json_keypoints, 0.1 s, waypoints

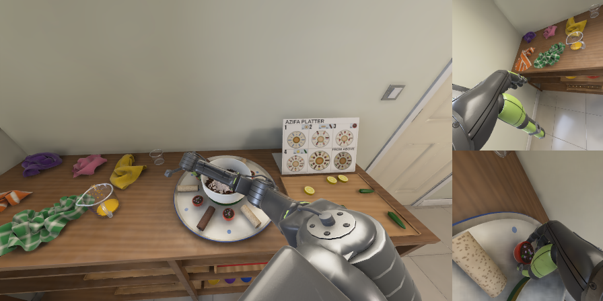R 597 -304 33, -10 -26 -96, 93 -37 0, 28, tips 14 17 124, 15 76 126, 7 44 69, -10 41 61, -22 40 55. L 292 440 468, 0 0 -100, -100 0 0, 96, tips 15 12 123, 21 -106 124, 4 -106 125, -13 -107 122, -28 -104 102. Base. Head -40 37. Camera 88 -54 614, 61 -51 -60, -64 -77 0
{"right": {"points": [609.7, -273.0, 148.7, 575.4, -295.3, 33.4, 619.6, -313.0, 33.5], "thumb": [14.0, 17.2, 124.1], "index": [15.0, 75.9, 125.6], "middle": [6.7, 43.8, 68.6], "ring": [-9.6, 40.8, 61.1], "little": [-21.5, 40.2, 55.5]}, "left": {"points": [292.2, 440.6, 587.8, 234.1, 440.3, 467.9, 350.1, 440.3, 467.7], "thumb": [15.0, 12.0, 123.1], "index": [21.1, -105.7, 124.2], "middle": [4.0, -106.2, 125.3], "ring": [-12.6, -106.9, 121.5], "little": [-28.1, -104.4, 102.2]}, "base": [0.0, 0.0, 0.000], "head": [-0.697, 0.649]}

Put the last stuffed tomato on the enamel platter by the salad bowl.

{"right": {"points": [608.5, -274.5, 149.8, 581.4, -299.5, 34.5, 611.6, -311.6, 34.5], "thumb": [13.7, 21.6, 123.9], "index": [15.0, 71.6, 124.8], "middle": [6.7, 43.8, 68.8], "ring": [-9.7, 41.0, 61.2], "little": [-21.3, 40.2, 55.5]}, "left": {"points": [292.4, 440.7, 587.6, 234.4, 440.6, 467.6, 350.4, 440.6, 467.6]}, "base": [0.0, -0.4, 0.000], "head": [-0.688, 0.649]}
